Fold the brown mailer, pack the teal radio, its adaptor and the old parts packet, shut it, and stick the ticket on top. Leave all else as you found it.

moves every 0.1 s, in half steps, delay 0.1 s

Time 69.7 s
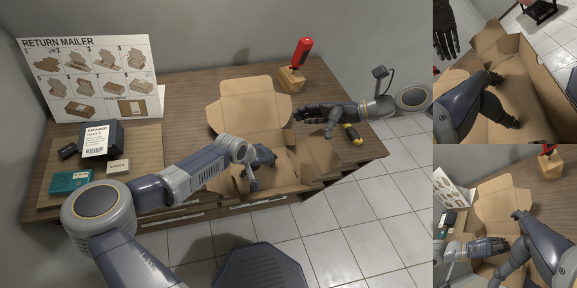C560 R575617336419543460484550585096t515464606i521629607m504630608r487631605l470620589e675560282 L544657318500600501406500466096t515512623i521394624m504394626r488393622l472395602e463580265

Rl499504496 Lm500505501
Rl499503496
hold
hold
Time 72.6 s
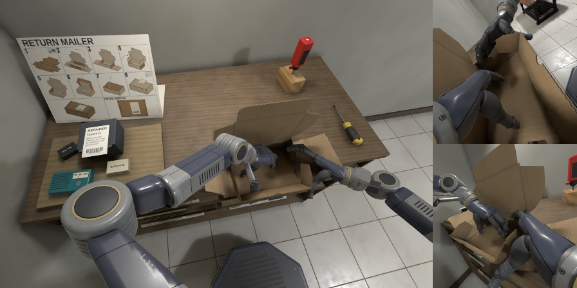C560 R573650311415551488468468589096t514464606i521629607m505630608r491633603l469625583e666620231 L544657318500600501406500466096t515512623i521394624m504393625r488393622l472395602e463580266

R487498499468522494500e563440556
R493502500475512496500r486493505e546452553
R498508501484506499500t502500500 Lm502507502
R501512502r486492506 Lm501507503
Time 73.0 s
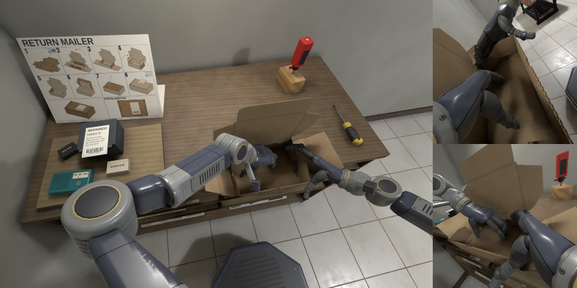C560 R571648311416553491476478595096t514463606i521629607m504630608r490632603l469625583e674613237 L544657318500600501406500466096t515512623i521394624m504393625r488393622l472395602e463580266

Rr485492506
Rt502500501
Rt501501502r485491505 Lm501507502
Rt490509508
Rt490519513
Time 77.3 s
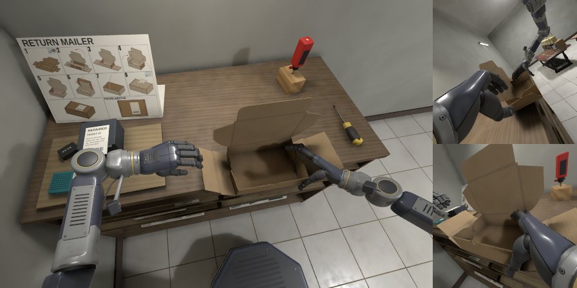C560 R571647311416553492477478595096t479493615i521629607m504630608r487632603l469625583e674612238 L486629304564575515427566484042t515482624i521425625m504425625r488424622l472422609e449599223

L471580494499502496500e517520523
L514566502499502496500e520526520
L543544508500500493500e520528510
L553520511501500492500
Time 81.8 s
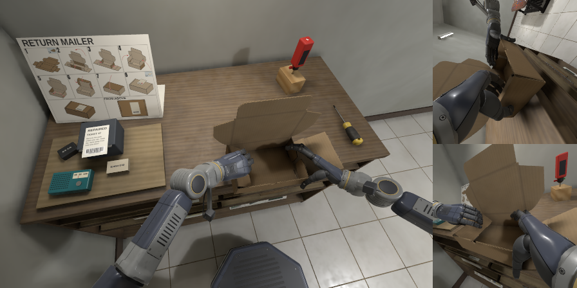C560 R571647311416554492477478595096t469496608i521629607m504630608r486634601l469625583e674612238 L524650319509583555402517490036t515478624i521426625m504428625r488430622l472428609e453605226

L498512504495494511500t502485497i500510499m500504500
L500512503495494511500t503486497i499510498r500502500
L498512501495494511500t503485497i499510498m500504500r500503500l500502500e494480519
L498512501494494512500t503484496i500509498m500504499r500503500l500503500
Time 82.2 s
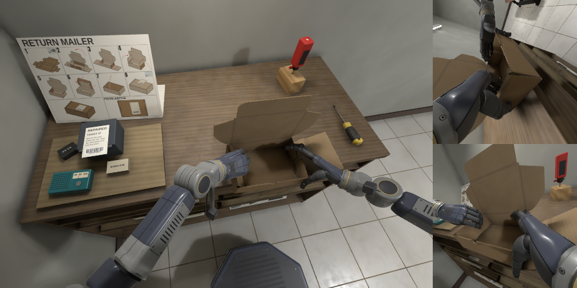C560 R571647311416554492477478595096t469497608i521629607m504630608r486634601l469625583e674612237 L523651319499584553401508486022t514470622i521433624m504433624r488432622l472430609e452601229

L498512501496496508500t504484495i500509498m500504499r500503500l501504500
L500512500497498502500t504484495i500508498m500504499r500503500l501504500
L499510498t504484495i500508498m500504500r500503500
L500508500t504483494i500507498r500503500l500502500
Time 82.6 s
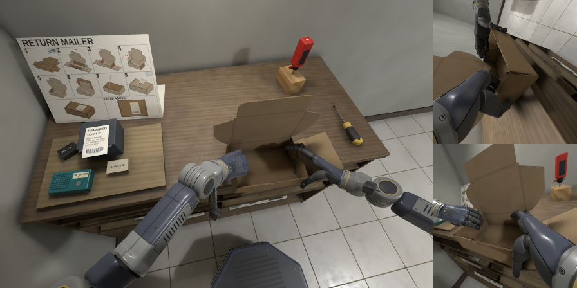C560 R571647311416554492477478595096t469497608i521629607m504630608r486634601l469625583e674612237 L521653319492585552402502482008t515463621i521441623m504439623r488437622l473435609e451599231

Lt504483494i500507498m500504499r500503500l500503500
L503506500t504482493i499509497m500504498r500503500l500503500
L502506499500500493500t504481492i499510497m500505498
L500506500500500480500t505479491i499511496m500506498r500505498l500502500
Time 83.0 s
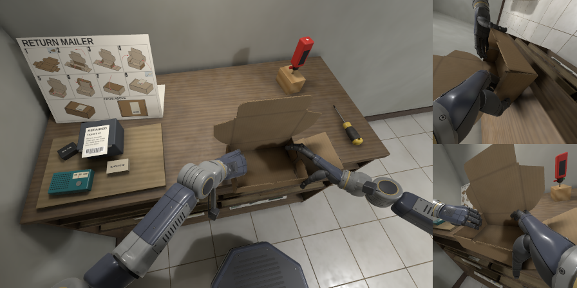C560 R571647311416554492477478595096t469497608i521629607m504630608r486634601l469625583e674612237 L520653319493585552402502482005t515461621i521442623m504440623r488439622l473438609e451599231

L497504500502500469500t505478491i500512496r500506498
L496502501502500466500t506477490i500512496m500507498l500503499
L496502501504498465500t506475489
L494500502504498465500r501508497
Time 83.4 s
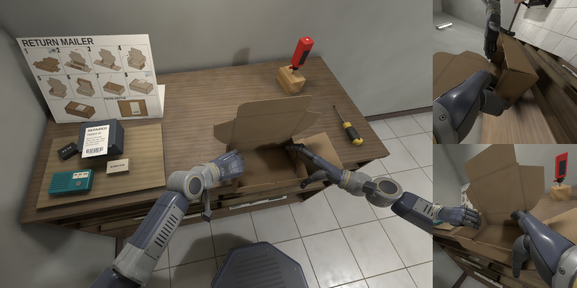C560 R571647311416553492477477595096t469497608i521629607m504630608r486634601l469625583e674612237 L521653319509584553404521483004t514461622i521444623m504441624r487439622l473436610e453606223

L494498502504498472500t508475489e534542468
L495498504i500510496m501507496
L495498504501496492500
Lr501510496l498510498
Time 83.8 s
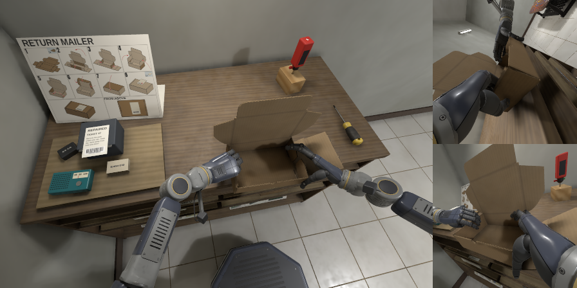C560 R571647311416553492477477595096t469497608i521629607m504630608r486634601l469625583e674612237 L521653319523581555408536485004t513462622i521444624m504441625r487437623l473431610e459613218

Lm500508496
L497498502t509475489i499509496l498510498
hold
Rt500502501r495496503 L498500501506496501500
Rt500501500r500500501 L501504502509496513500t510476489
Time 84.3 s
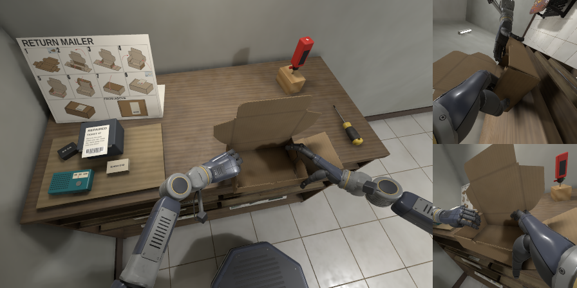C560 R571647311416553492477477595096t469497608i521629607m504630608r486634601l469625583e674612237 L521653319523581555408536485004t513462622i521444624m504441624r487437623l473431610e459613218

Rt500499499r499500500 L503506500513498521500
Rt500497499r497499501 L503510500512498523500
R501494502481500501500t499496499r497498502 L504512499511498525500e481476511
R502462506467502499500t506490501r495497503e552406595 L504516499509500523500t508477490m501509495r501509496e482474516
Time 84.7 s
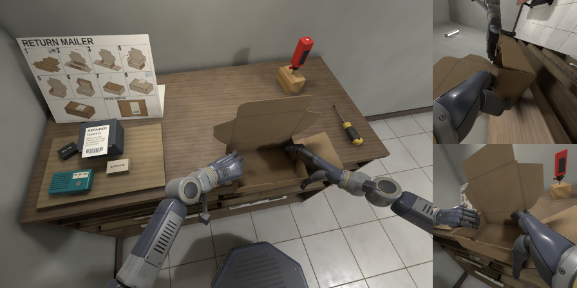C560 R571647311416553490477482596096t469494608i521629607m505630608r491636599l469625583e676609241 L520653319506578562402518487004t515461621i521443624m504441624r487439622l471436609e454607220

R502434506459502498500t516480501r496495505e556354627 L506518498507500520500e488480514
R507416500464502499500t533473497r496495505e541338611 L503516498504500512500i499512495l502504500e498494507
R514414492477500499500t530480497r499498502e527364557 Le501504502
R529424492494494499500t524489497 L502514496499500498500r500505498l502502500
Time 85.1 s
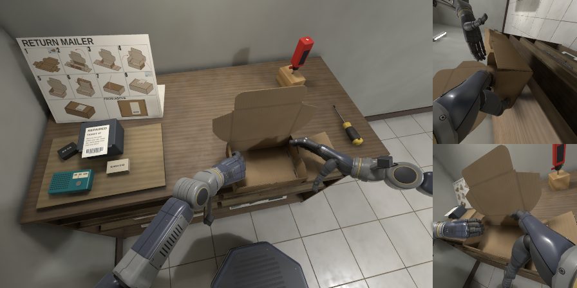C560 R573633311417551479478505597096t495470608i521629607m504630608r486630604l469625583e685585260 L521653319499576565401508488004t516461622i521443624m505442623r488441621l471439609e452604222

R544438500511488502500t513497499r501501500 Lt506477490i499511496l502503499
R558456522527480503500t508499500r501500500e507576408
R568470542538472502500 L503516498
R569474551543470501500t502500500 L502526499
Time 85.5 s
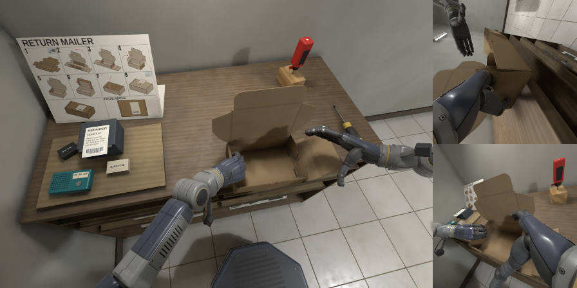C560 R585621315420555476464489593096t514464607i521629607m504630608r487631604l469625583e687588246 L521653319499575566401509488004t515461622i520443624m505442623r487441621l472440609e452604222

R563476546538472502500 L502536499
R536486526523482501500 L502540499t504474487i500512495m500505499r501504499l501501500
L500536497
R500502500 L500534497
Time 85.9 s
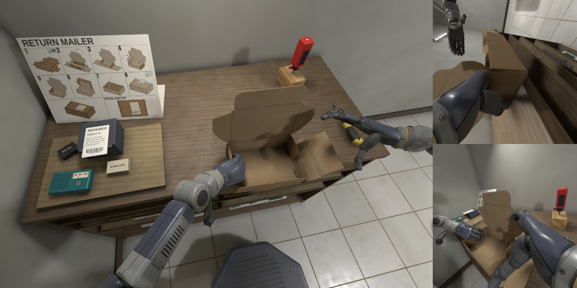C560 R594617321423559476453472584096t515464606i521629607m504630608r487631604l469625583e684597245 L521656319499575566401509488004t513461622i520444624m505442623r487441621l472440609e453605222

L502538499
hold
hold
hold
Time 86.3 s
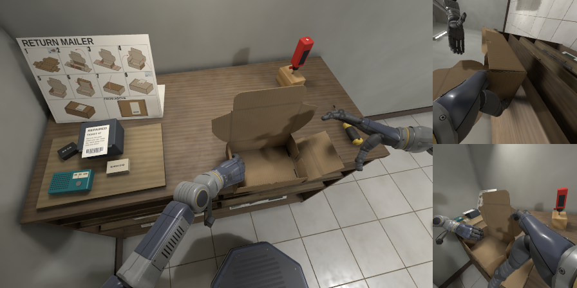C560 R594617321423559476453472584096t515464606i521629607m504630608r487631604l469625583e684597245 L520657319499576565401510487004t511461621i520443624m505442624r487441622l472439609e453606222

hold
hold
R498500504
R496502508
hold
